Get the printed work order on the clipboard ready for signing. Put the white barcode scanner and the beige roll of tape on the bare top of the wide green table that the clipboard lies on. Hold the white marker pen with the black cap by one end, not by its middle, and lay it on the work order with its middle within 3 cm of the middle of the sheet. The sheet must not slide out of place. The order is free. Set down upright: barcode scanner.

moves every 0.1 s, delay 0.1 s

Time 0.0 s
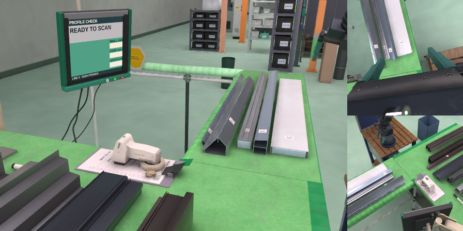C522 R618551481506584554591517463110e715462385

hold
R494502500500501501500
R483505500499503502500
R468510499498506503500
R455514499496508505462
R445518498495511507500
R439521498494513509500
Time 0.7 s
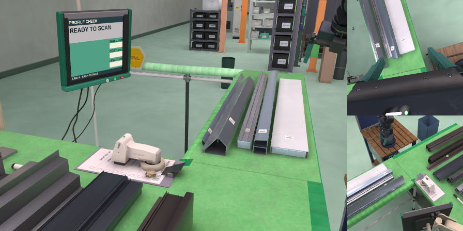C522 R609553480506585552589519458110e706458390

R435522498493515510500
R434522498492517511500
R434521498492518512500
R435521497492518512500
R436521497492518512500
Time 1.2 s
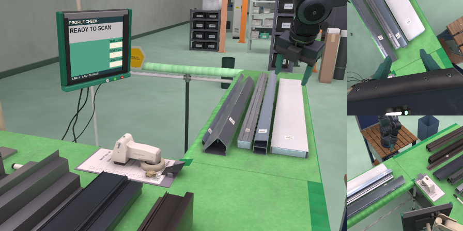C522 R583562480504591542574525438072e678450402

R438520497492519512500
R439519497492519512500
R440519497492519512500
R440519498492519513500
R441519498491519513500
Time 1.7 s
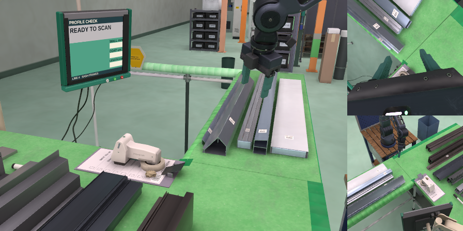C522 R557570479499595531550528418072e653449413

R441518498491519513500
R441518498492518512500
R440518498492518512500
R439519499492519512500
R438521499492519513500
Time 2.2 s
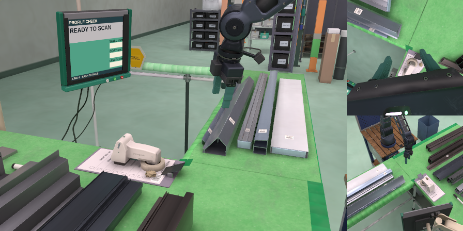C522 R532578478489597522520523405072e633452422

R437522499492519513500
R436524499492518513500
R435526499492518512500
R436528500493517511500
R437531501493516511500
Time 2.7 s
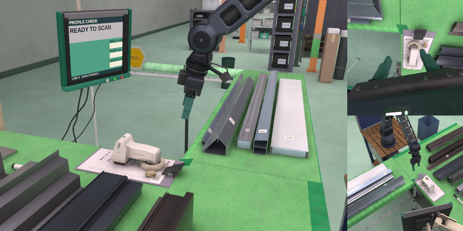C522 R503589478476596514487512401072e608460430

R442532502494514510500
R448534502495512509500
R459532502496509506500
R471530502498506504500
R483522502499503503500
